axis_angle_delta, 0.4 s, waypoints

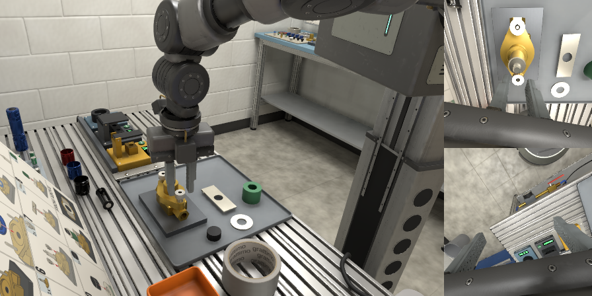R 412 -330 1129, 0 0 -100, 0 100 0, 110. L 559 133 951, 0 0 -100, -100 -6 0, 26. Base. Camera 656 652 1325, -28 -83 -48, -96 29 6

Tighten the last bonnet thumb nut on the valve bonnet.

right position: 0.0 0.0 0.0
left position: 0.0 0.3 0.4; rotation: 0.00 0.00 1.00 56.3
base: 0.0 0.0 0.0
